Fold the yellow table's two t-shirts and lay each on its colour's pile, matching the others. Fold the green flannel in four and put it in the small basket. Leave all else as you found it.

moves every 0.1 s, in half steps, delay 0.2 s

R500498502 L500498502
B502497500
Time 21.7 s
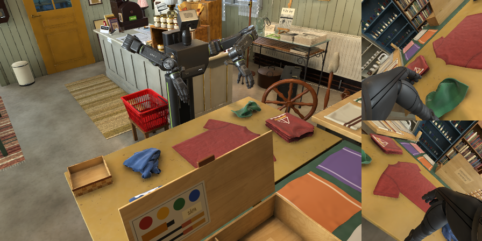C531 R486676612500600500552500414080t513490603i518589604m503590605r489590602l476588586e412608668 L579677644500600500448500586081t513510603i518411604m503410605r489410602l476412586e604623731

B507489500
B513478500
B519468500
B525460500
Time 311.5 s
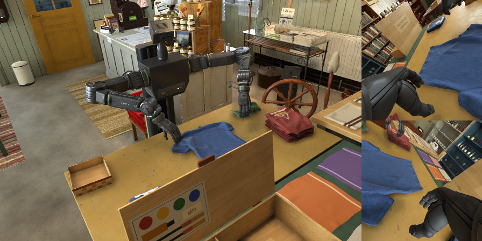C531 R471691529500600500593500462048t513509604i517570605m504570605r490570602l477572592e379636561 L564691581500600500513500599049t512491605i517430606m504430605r489430603l477428591e582642677

R546500548500486500500 L507502478498490500500e497492476
R548500548500484500500 L509504476498490500500
R552500552500484498500e547486486 L509504476498488500500
R554500554500482498500e551486486 L509506474500488498500
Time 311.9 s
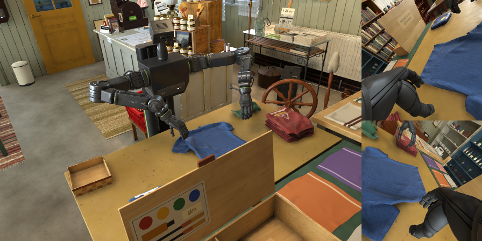C531 R480691537499600500596500471049t513509604i517570605m504570605r490571602l477572592e385634558 L566692576500600500506500600049t513491604i517430606m504430605r489430603l477427591e582642674

R558502556500482500500e557484486 L509506472500488498500
R560502558500482500500e561488486 L509506470500488500500
R562504560500480500500e565492486 L511508468500486500500
R562504562500480498500e566494488 L511508468500486500500
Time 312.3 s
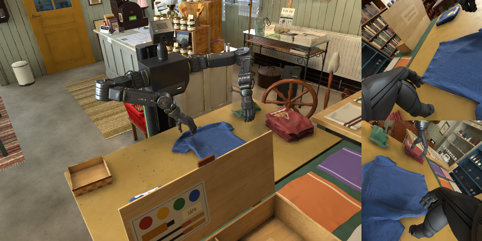C531 R489691545500600500598500481049t513509604i517570605m504570605r490571602l477572592e394632556 L568693572500600500499500600049t513491604i517430606m504430605r489430603l477427591e581641669

R564504562500480498500e570494490 L511510466498486500500
R566504564500480498500e576492495 L509510466498484498500
R568504564500478500500 L509512466500484498500
R568504566500478500500 L509512464500484500500
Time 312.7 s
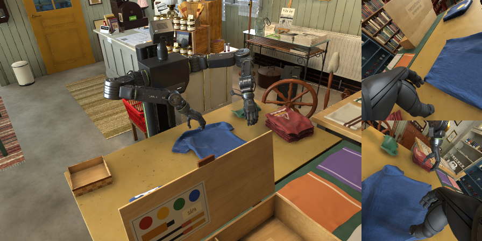C531 R501692556500600500600500493049t513509604i517570605m504570605r490571602l477572592e405630553 L570694566500600500491500600049t513491604i517430606m504430605r489430603l477427591e580641663

R568506564500480500500 L509512464500484500500
R566508564502480498500 L509512464498484500500
R564512562502482498500e578510507 L509514464498484498500
R564514562500482498500e578510511 L507516464498482498500
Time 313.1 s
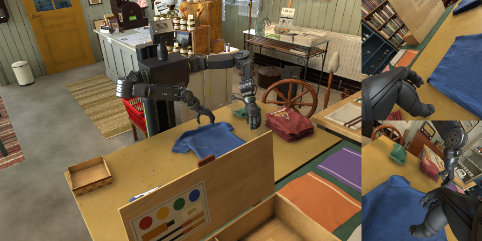C531 R515693569499600499600501508049t513508604i517570605m504570605r490571602l477572592e420629553 L572697558500600500480500598049t513491604i517430606m504430605r489430603l477427591e578642656

R562518560500482500500e580512515 L507516466500482498500
R560520556500484498500 L505516466500482500500
R556520554500484498500 L505518466500484500500
R554522552500484498500 L503518468500486500500
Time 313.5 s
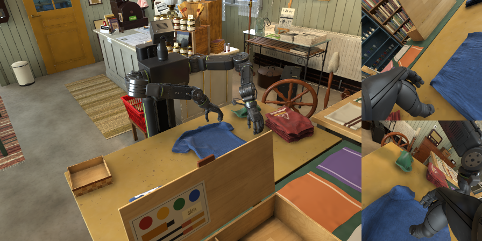C531 R527696579499600500598501519049t513508604i517570605m504570605r490571602l477572592e434631555 L574700552500600500469500595049t513491604i517430606m504430605r489430603l477427591e575643649

R550522550500486498500 L503518470498486500500
R548524546500486498500 L503518472498486498500
R547522544500488498500 L501518472500486498500
R545522542500488500500e557526526 L501516472500488498500
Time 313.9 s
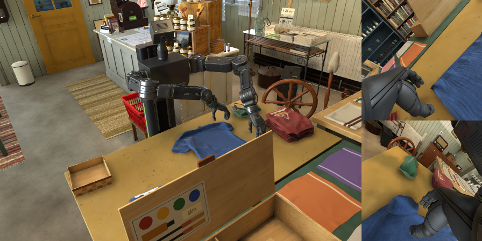C531 R537701588500600500596500528049t513508604i517570605m504570605r490571602l477572592e446635558 L575704546499600500461500592049t513491604i517430606m504430605r489430603l477427591e572645642

R541522539500488500500 L501516474500488500500
R539522539500488498500 L501516476498488500500
R539522537500488498500 L501516476498488500500
R535520535500490498500 L501514478500490498500
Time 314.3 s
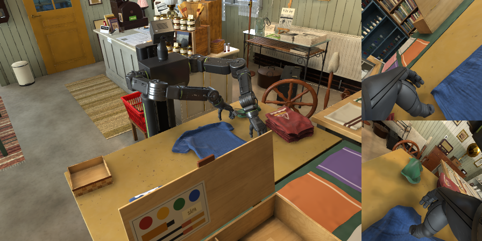C531 R546705595499600500593501536049t513508604i517570605m504570605r490571602l477572592e456640562 L576707541500600500454500589049t513491604i517430606m504430605r489430603l477427591e568647636

R523512525 L498510486
hold
hold
L496498502498500500500
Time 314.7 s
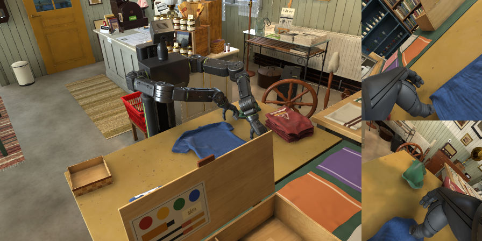C531 R552708601500600500591500541049t513508604i517570605m504570605r490571602l477572592e463645566 L577710537500600500449500586049t513491604i517430606m504430605r489430603l477427591e565649632

hold
hold
hold
hold
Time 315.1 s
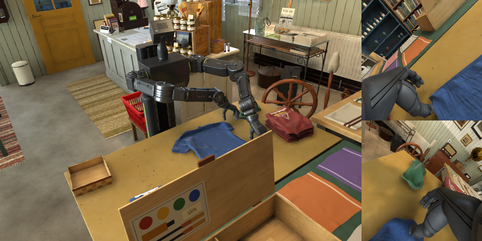C531 R552708601500600500591500541049t513508604i517570605m504570605r490571602l477572592e463645566 L576710537500600499449500586049t513491604i517430606m504430605r489430603l477427591e565650632

R496498500
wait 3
R498504500 L496502500
R498510500 L496508500
R498516498e500526498 L494512500
R498518500e500534498 L492516500e492504490
R498522500e498538496 L492518500
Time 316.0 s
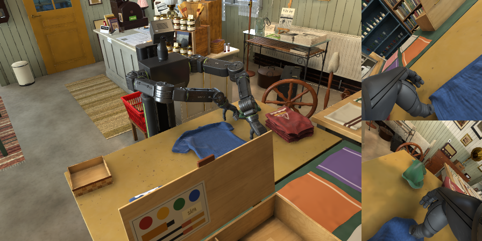C531 R552709600500600500591500541049t513508604i517570605m504570605r490571602l477572592e463645566 L576711537500600499449500586049t513491604i517430606m504430605r489430603l477427591e565650631

R498522500e500534500 L492518500
R498524500 L494520500
R496526500 L496520502
R498524500 L498518502
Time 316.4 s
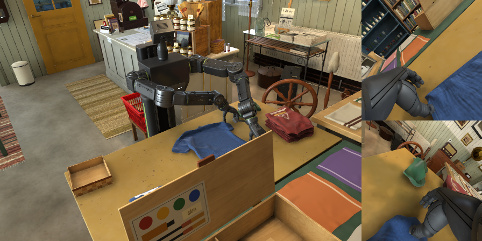C531 R552713600500600500591500541049t513508604i517570605m504570605r490571602l477572592e463651566 L575714537500600499449500586049t513491604i517430606m504430605r489430603l477427591e564651631

R498522500e502530502 L498516502
R498518502e500532502 L498514500
R496514502e496530500 L498514502
R496510502
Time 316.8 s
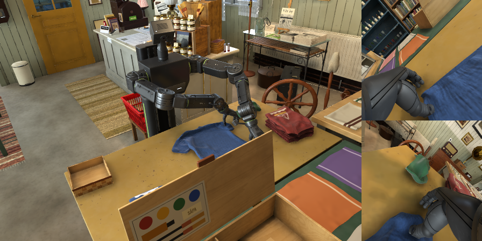C531 R552718600500600500591500541049t513508604i517570605m504570605r490571602l477572592e463655566 L575718536500600500449500586049t513491604i517430606m504430605r489430603l477427591e563653630

hold
R498504500 Lt500501500
Rt501500501 L498502500
hold
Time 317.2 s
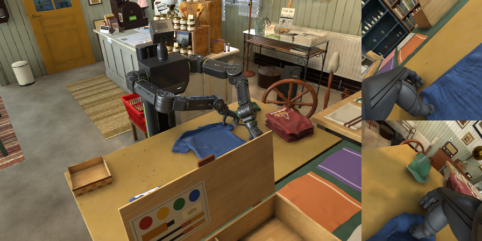C531 R552719600500600500591500541049t512509604i517570605m504570605r490571602l477572592e463658566 L575719537500600499449500586048t513491604i517430606m504430605r489430603l477427591e563654630

Rt501504500i500497500m500497500r500497500l500498500 Lt500497501i500502500m500503500r500503500l500504500
R494504500t500505500i500495500m500495500r500495500l500496500 L496502504t500495500i500504500m500505500r500505500l500506500
R492504498i500495500r500495500l500496500 L496502506m500505500r500505500l500506500
R492504498t501505500i500495500m500495500r500495500l500496500 L496502506t500496500i500505500m500505500r500505500l500506500
R492504498t501505500i500495500m500495500r500495500l500496500 L496502508t500496500i500505500m500505500r500506500l500506500
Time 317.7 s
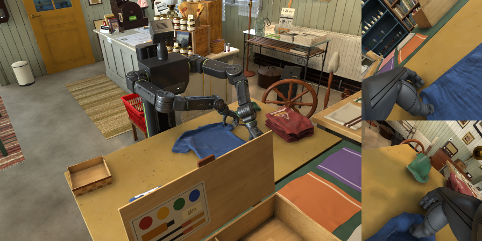C531 R552719600500600500591500541045t512510604i517568605m504567605r490568602l477570592e463658566 L575719537500600500449500586045t512490605i517432606m504432605r489432603l477431591e563654630

R492504498i500495500m500495500r500495500l500496500 L496502508t500496500i501506500m500505500r500506500l500506500
R492504498t501504500i500496500m500495500r500495500l500496500 L496502508t501496500i501506500m500505500r500506500l500506500
R492504498t501504500i500495500m500495500r500495500l500496500 L494502508t500496500i500506500m500505500r500506500l500505500
R490504498t500504500i500496500m500495500r500495500l500496500 L494502508t500496500i500506500m500505500r500506500l500505500
